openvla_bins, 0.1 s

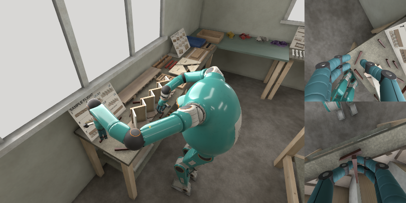R 75 81 1433, -12 71 69, -75 39 -53, 3, tips 0 -11 144, 12 9 146, -12 9 146. L -294 199 1016, 1 76 65, -38 -59 71, 22, tips 0 20 145, 12 -19 146, -12 -19 146. Base. Camera 1064, -1 -76 -65

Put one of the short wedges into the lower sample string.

127 126 129 127 138 138 0 128 128 128 128 128 128 128 128 128 128 128 128 128 128 128 45 128 128 128 128 128 128 128 128 128 128 128 128
